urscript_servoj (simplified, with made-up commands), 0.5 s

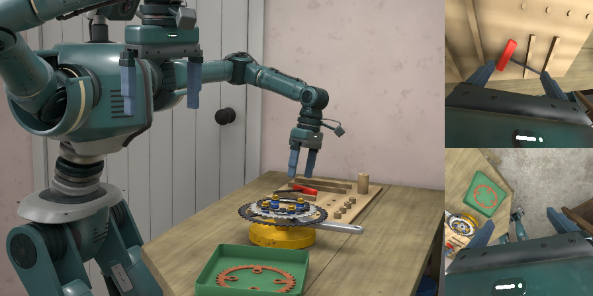R joints 147 57 -129 83 -63 105 -138, 436 -400 1206, 0 1 -100, -39 -92 0, 110. L joints 99 74 -110 99 103 -79 14, 408 379 925, -9 -19 -98, -13 -97 20, 96. Torso joints 405. Base. Camera 945 -1261 1339, -42 89 -20, 90 43 1
right: servoj([2.5671, 0.9917, -2.2481, 1.4483, -1.1006, 1.8371, -2.4039])
right: rq_move(0)
left: servoj([1.7199, 1.2994, -1.9145, 1.7324, 1.7984, -1.3758, 0.2402])
left: rq_move(32)
set_torso([0.405])
set_base([0.000, 0.000, 0.0000])

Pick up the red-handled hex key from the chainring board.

left: servoj([1.6508, 1.1816, -1.9723, 1.2502, 2.2583, -1.5394, 0.6570])
set_base([0.000, 0.000, -0.0001])
